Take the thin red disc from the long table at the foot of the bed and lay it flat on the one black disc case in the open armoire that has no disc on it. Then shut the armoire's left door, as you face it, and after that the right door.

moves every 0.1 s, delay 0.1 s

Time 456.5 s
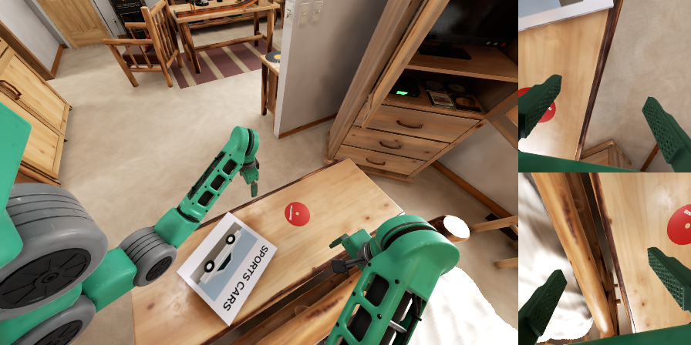C556 R562637267500600500455500589104e508599194 L490657344500600500454500589104e434614270 E563556

hold
B501499501
B505498502
B511496505
B517494507
B522491510
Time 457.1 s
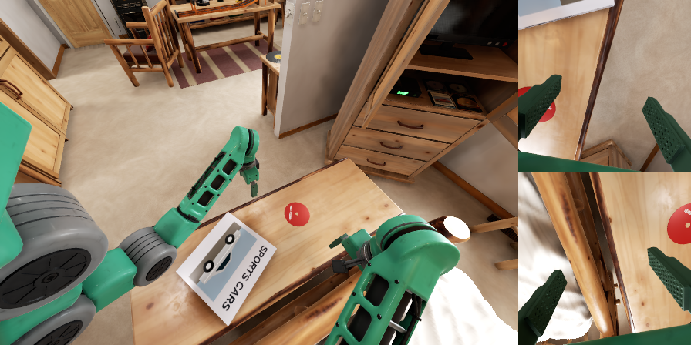C556 R562637267500600500455500589104e510599194 L490657344500600500455500589104e435614270 E563556

B527489512
B532488515
B536486517
B541484519
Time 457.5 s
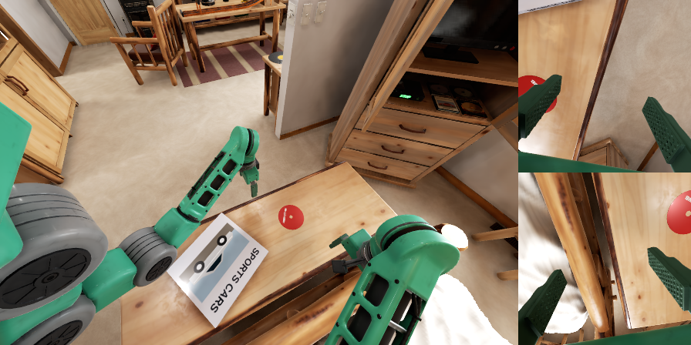C556 R562637267500600500455500589104e511599194 L490657344500600500455500589104e436614270 E563556

B545483520
B550481523
B554480525
B558478526
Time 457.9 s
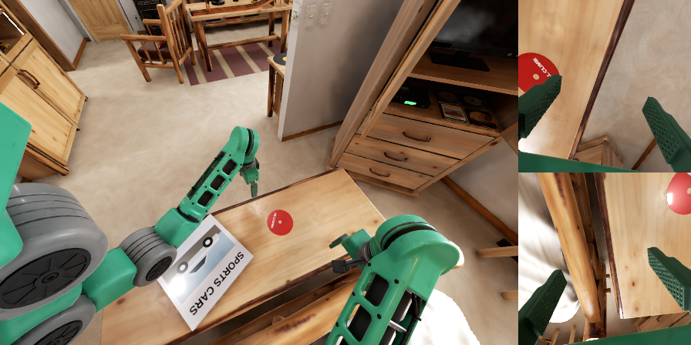C556 R562637267500600500455500589104e512599194 L490657344500600500455500589104e437614270 E563556

B560478527
B562477529
B564476530
B568475531
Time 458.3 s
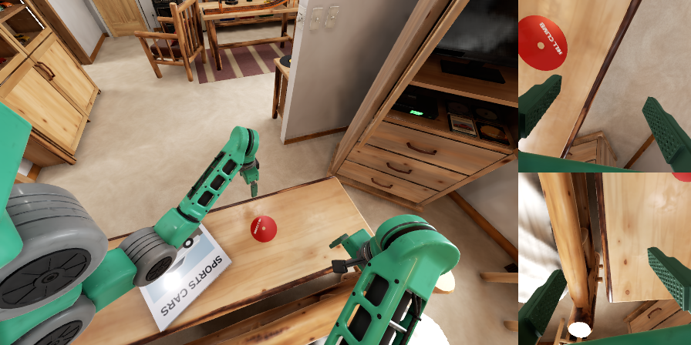C556 R562637267500600500455500589104e512599195 L490657344500600500455500589104e437614270 E563556

B569474531
B570474531
B571474532
B572474533
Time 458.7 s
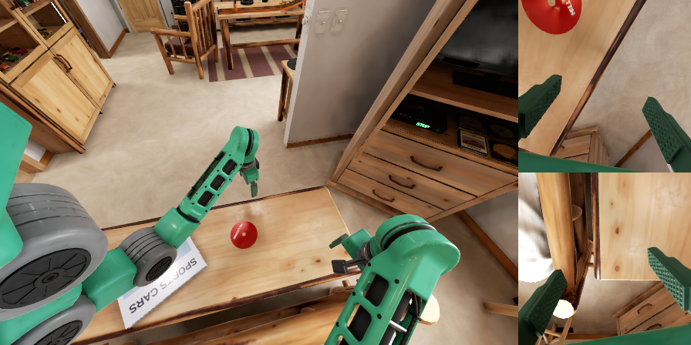C556 R562637267500600500455500589104e513599195 L490657344500600500455500589104e437614271 E563556

B571474533
B570474532
B569474531
B567475530
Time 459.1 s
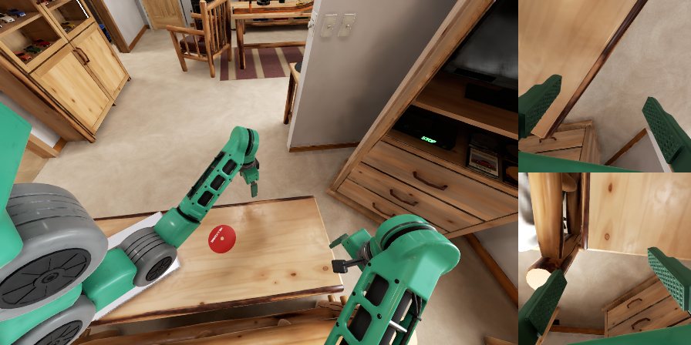C556 R562637267500600500455500589104e512599195 L490657344500600500454500589104e437614270 E563556

B565476530
B563477529
B560477527
B558478526
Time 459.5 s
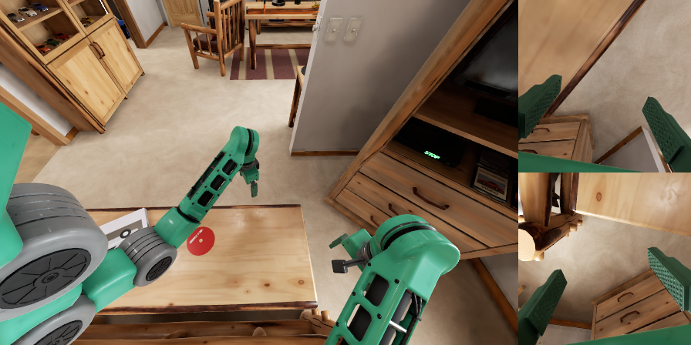C556 R562637267500600500455500589104e512599194 L490657344500600500455500589104e437614270 E563556

B554480525
B550481523
B546482521
B542484519
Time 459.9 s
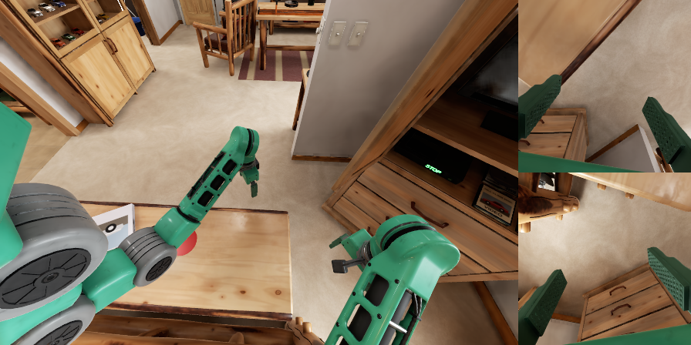C556 R562637267500600500455500589104e511599194 L490657344500600500454500589104e436614270 E563556

B538486517
B532488515
B528489513
B522491510
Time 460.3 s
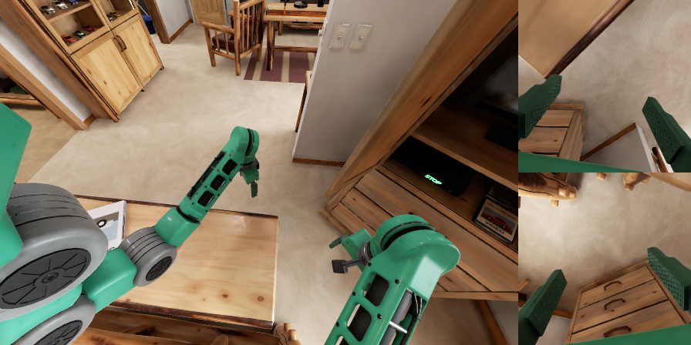C556 R563637267500600500455500589104e510599194 L490657344500600500454500589104e435614270 E563556

B517493508
B511496506
B506498503
hold
